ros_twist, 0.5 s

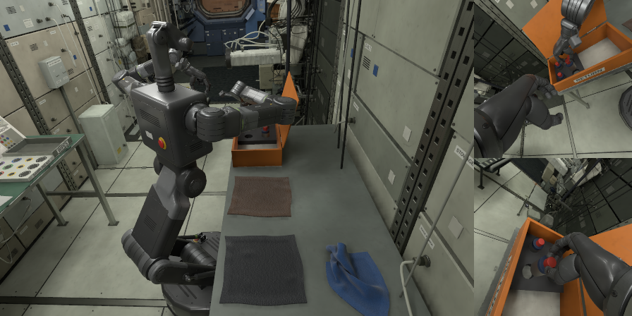R 487 88 152, 8 -1 -100, 89 46 7, 15, tips 16 29 124, 25 60 124, 5 59 125, -11 43 56, -22 42 51. L 344 290 290, 0 1 -100, -82 58 1, 41, tips 15 -19 124, 24 -75 125, 6 -75 125, -10 -40 66, -22 -39 59. Base. Camera -482 -910 797, 55 63 -55, 72 -69 -7

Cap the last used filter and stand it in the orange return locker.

right_twist: {linear: {x: 0.000, y: 0.001, z: -0.045}, angular: {x: 0.00, y: 0.00, z: 0.00}}
right_gripper: {position: 0.000}
right_thumb: {thumb_x: -0.001, thumb_y: 0.000, thumb_z: 0.002}
right_index: {index_x: 0.000, index_y: 0.000, index_z: 0.000}
right_middle: {middle_x: 0.000, middle_y: 0.002, middle_z: 0.002}
right_ring: {ring_x: 0.000, ring_y: 0.000, ring_z: 0.000}
right_little: {little_x: 0.000, little_y: 0.000, little_z: 0.000}
left_twist: {linear: {x: 0.000, y: -0.001, z: 0.000}, angular: {x: 0.00, y: 0.00, z: 0.00}}
left_gripper: {position: 0.042}
left_thumb: {thumb_x: 0.000, thumb_y: 0.000, thumb_z: 0.000}
left_index: {index_x: 0.000, index_y: 0.000, index_z: 0.000}
left_middle: {middle_x: 0.000, middle_y: 0.000, middle_z: 0.000}
left_ring: {ring_x: 0.000, ring_y: 0.000, ring_z: 0.000}
left_little: {little_x: 0.000, little_y: 0.000, little_z: 0.000}
cmd_vel: {linear: {x: 0.000, y: 0.000}, angular: {z: 0.000}}
